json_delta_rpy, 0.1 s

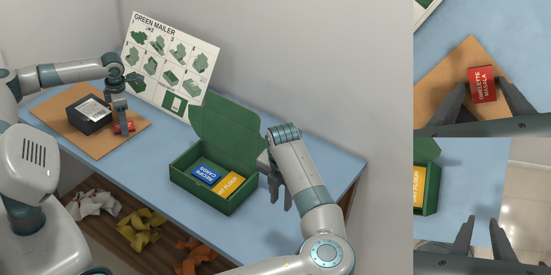R 657 -147 164, 14 2 -99, 20 -98 1, 32. L 574 539 26, 3 -1 -100, -40 -92 0, 71. Base. Camera -82 -721 1237, 47 57 -67, 77 -64 0

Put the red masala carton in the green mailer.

{"left": {"position": {"x": -0.4, "y": -0.6, "z": -0.6}, "rotation": {"roll": -0.3, "pitch": 0.2, "yaw": 0.0}, "grip": 0.53}}
